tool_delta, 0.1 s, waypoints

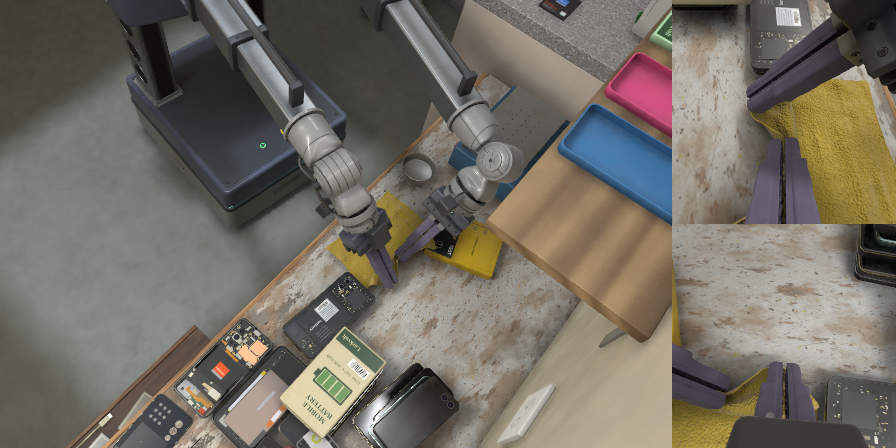R 165 952 395, 45 80 -41, -68 0 -74, 2. L 193 947 445, -54 78 -33, -68 -18 71, 2. Camera 1740, 7 88 47, 100 -7 0

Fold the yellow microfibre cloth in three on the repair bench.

R500500500500500500518 L500500501500501499518
